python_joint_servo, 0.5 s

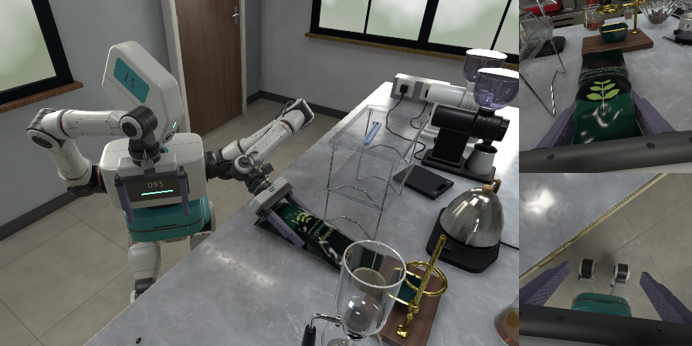R joints 151 -1 -115 65 -26 100 -123, 372 24 94, 0 0 -100, 0 -100 0, 128. L joints -7 126 28 136 66 -86 -77, 456 410 24, 67 57 -47, 65 -76 0, 80. Torso joints 90. Camera 1090 135 686, -81 18 -56, 21 98 0
right.servo_j([2.637, -0.020, -2.004, 1.126, -0.454, 1.749, -2.140])
right.gripper.move(0.128)
left.servo_j([-0.115, 2.202, 0.482, 2.369, 1.150, -1.501, -1.344])
left.gripper.move(0.080)
torso.move(0.090)

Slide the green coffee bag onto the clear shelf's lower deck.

right.servo_j([2.635, -0.023, -2.004, 1.122, -0.454, 1.751, -2.141])
left.servo_j([-0.113, 2.199, 0.479, 2.366, 1.154, -1.499, -1.348])
left.gripper.move(0.061)
